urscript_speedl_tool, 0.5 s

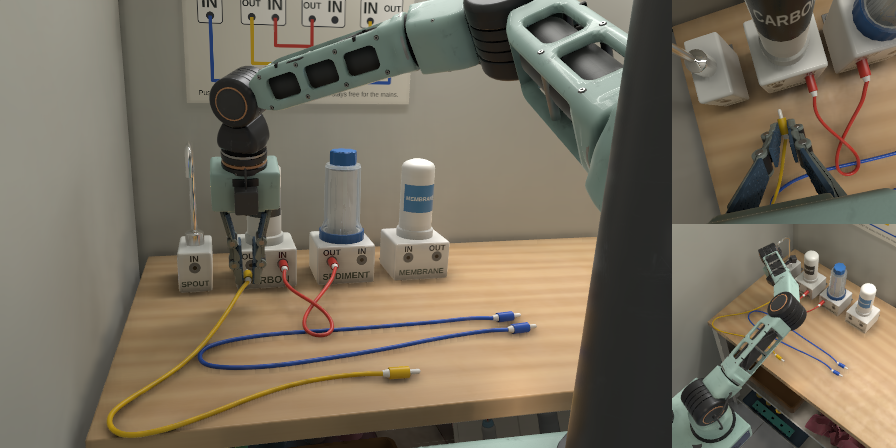R -132 316 840, -4 96 27, 98 -1 18, 14. Camera 382, 1 27 96, 100 -2 0

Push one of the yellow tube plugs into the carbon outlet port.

speedl(in_tool([0.011, -0.003, 0.011, 0.00, 0.00, -0.02]), a=5)
rq_move(255)
